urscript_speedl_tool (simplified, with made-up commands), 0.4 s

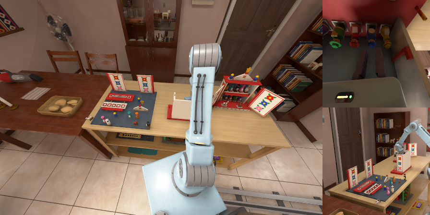R 246 597 522, 8 94 -34, 97 0 23, 20. Base. Head -19 49. Camera 710, 0 76 66, 100 0 0

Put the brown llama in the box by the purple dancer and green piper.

speedl(in_tool([-0.010, -0.038, -0.075, -0.02, 0.04, -0.12]), a=5)
rq_move(184)
set_base([0.000, 0.000, 0.000])
set_head([0.00, 0.00])
